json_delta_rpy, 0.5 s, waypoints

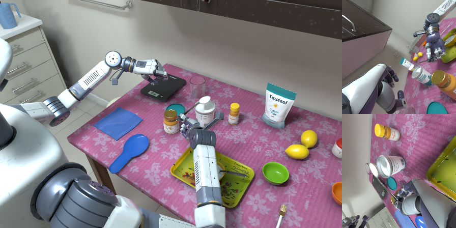R 613 -58 129, 31 95 6, 48 -10 -87, 0, tips 16 41 124, 20 55 124, 6 51 122, -10 40 66, -21 39 60. L 685 93 202, 46 -41 -79, -17 83 -53, 14, tips 17 -26 107, 17 -68 107, 6 -43 74, -10 -40 66, -21 -39 60. Base. Camera -6 -521 837, 57 48 -67, 60 -80 -7

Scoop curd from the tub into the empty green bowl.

{"right": {"position": {"x": -13.3, "y": -44.7, "z": 39.0}, "rotation": {"roll": -1.3, "pitch": 3.3, "yaw": 1.4}, "thumb": {"thumb_x": -1.4, "thumb_y": 16.8, "thumb_z": -6.7}, "index": {"index_x": 0.4, "index_y": -11.1, "index_z": -4.3}, "middle": {"middle_x": -0.1, "middle_y": -2.3, "middle_z": -1.2}, "ring": {"ring_x": 0.0, "ring_y": 0.1, "ring_z": 0.4}, "little": {"little_x": 0.3, "little_y": 0.0, "little_z": -0.3}}, "left": {"position": {"x": -0.1, "y": 0.0, "z": 0.0}, "thumb": {"thumb_x": 0.1, "thumb_y": 0.7, "thumb_z": 0.3}, "index": {"index_x": -0.4, "index_y": -0.6, "index_z": 0.2}, "middle": {"middle_x": 0.0, "middle_y": -0.1, "middle_z": 0.2}, "ring": {"ring_x": -0.1, "ring_y": 0.0, "ring_z": -0.1}, "little": {"little_x": 0.5, "little_y": 0.0, "little_z": -0.2}}, "base": {"forward": 0.0, "left": 0.1, "turn_left": 0.0}}
